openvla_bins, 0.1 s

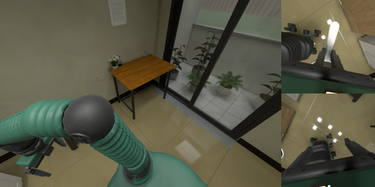R -391 299 499, 0 71 71, 7 -70 71, 110. L -404 683 296, 0 71 71, -100 -5 5, 19. Base. Head -86 45. Camera 1639, 1 -72 -69

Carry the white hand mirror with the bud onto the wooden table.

128 127 130 127 128 128 255 128 126 129 128 128 128 0 125 107 120 128 128
